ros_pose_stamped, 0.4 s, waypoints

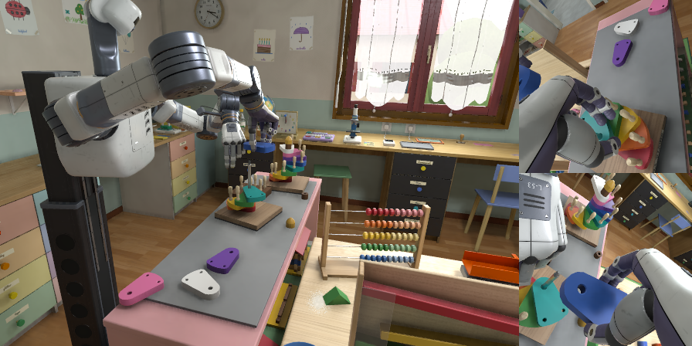R 483 45 1085, 2 -2 -100, 47 88 -1, 51, tips 16 11 125, 23 76 125, 8 79 125, -10 43 56, -22 42 51. L 375 125 998, 1 -1 -100, -24 97 -1, 22, tips 15 -28 124, 24 -65 125, 6 -65 125, -10 -40 66, -21 -39 59. Base. Camera 513 -939 1322, -3 95 -32, 100 3 1
right_pose: {position: {x: 0.4834, y: 0.0454, z: 1.0853}, orientation: {x: 0.242, y: 0.970, z: -0.007, w: 0.012}}
right_gripper: {position: 0.0513}
right_thumb: {thumb_x: 0.0160, thumb_y: 0.0113, thumb_z: 0.1245}
right_index: {index_x: 0.0231, index_y: 0.0764, index_z: 0.1252}
right_middle: {middle_x: 0.0075, middle_y: 0.0788, middle_z: 0.1246}
right_ring: {ring_x: -0.0100, ring_y: 0.0429, ring_z: 0.0561}
right_little: {little_x: -0.0221, little_y: 0.0419, little_z: 0.0507}
left_pose: {position: {x: 0.3751, y: 0.1245, z: 0.9982}, orientation: {x: -0.123, y: 0.992, z: -0.003, w: 0.004}}
left_gripper: {position: 0.0216}
left_thumb: {thumb_x: 0.0150, thumb_y: -0.0285, thumb_z: 0.1241}
left_index: {index_x: 0.0238, index_y: -0.0651, index_z: 0.1253}
left_middle: {middle_x: 0.0065, middle_y: -0.0650, middle_z: 0.1253}
left_ring: {ring_x: -0.0097, ring_y: -0.0402, ring_z: 0.0658}
left_little: {little_x: -0.0215, little_y: -0.0390, little_z: 0.0595}
base: {forward: 0.0000, left: 0.0000, turn_left: 0.000}

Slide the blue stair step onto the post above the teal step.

right_pose: {position: {x: 0.4775, y: 0.0907, z: 1.0431}, orientation: {x: 0.240, y: 0.971, z: -0.010, w: 0.022}}
right_gripper: {position: 0.0366}
right_thumb: {thumb_x: 0.0173, thumb_y: 0.0326, thumb_z: 0.1215}
right_index: {index_x: 0.0218, index_y: 0.0644, index_z: 0.1232}
right_middle: {middle_x: 0.0072, middle_y: 0.0683, middle_z: 0.1220}
right_ring: {ring_x: -0.0101, ring_y: 0.0431, ring_z: 0.0561}
right_little: {little_x: -0.0217, little_y: 0.0419, little_z: 0.0506}
left_pose: {position: {x: 0.4094, y: 0.2256, z: 0.9754}, orientation: {x: -0.123, y: 0.992, z: -0.001, w: 0.002}}
left_thumb: {thumb_x: 0.0148, thumb_y: -0.0284, thumb_z: 0.1240}
left_index: {index_x: 0.0237, index_y: -0.0655, index_z: 0.1254}
left_ring: {ring_x: -0.0097, ring_y: -0.0402, ring_z: 0.0657}
left_little: {little_x: -0.0212, little_y: -0.0393, little_z: 0.0587}
